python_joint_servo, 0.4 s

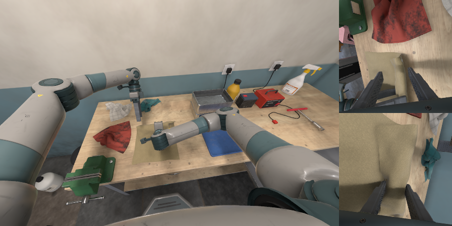R joints 60 17 -101 117 9 -97 11, 574 -2 940, 73 0 -68, 68 0 73, 49. L joints 85 16 -101 63 -68 97 -44, 616 115 1022, -49 0 -87, 87 1 -49, 65. Torso joints 856. Base. Head -8 48. Camera 136 -11 1579, 66 -9 -75, -14 -99 0
right.servo_j([1.046, 0.300, -1.754, 2.035, 0.163, -1.698, 0.194])
right.gripper.move(0.049)
left.servo_j([1.482, 0.287, -1.763, 1.094, -1.183, 1.696, -0.769])
left.gripper.move(0.065)
torso.move(0.856)
base.move(0.000, 0.000, 0.000)
head.move(-0.140, 0.839)

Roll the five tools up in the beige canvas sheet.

right.servo_j([1.010, 0.276, -1.878, 2.044, -0.116, -1.782, 0.274])
right.gripper.move(0.044)
left.servo_j([1.444, 0.183, -1.759, 1.046, -1.177, 1.664, -0.719])
